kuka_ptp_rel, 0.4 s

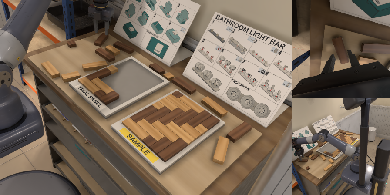R joints -22 65 36 0 79 -8, 657 239 67, 0 0 -100, 50 -86 0, 43. Torso joints 526. Base. Camera -100 -798 741, 56 51 -65, 72 -69 8

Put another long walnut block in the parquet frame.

PTP_REL {A1 0.03, A2 1.69, A3 1.65, A4 0.00, A5 -3.34, A6 -0.02}
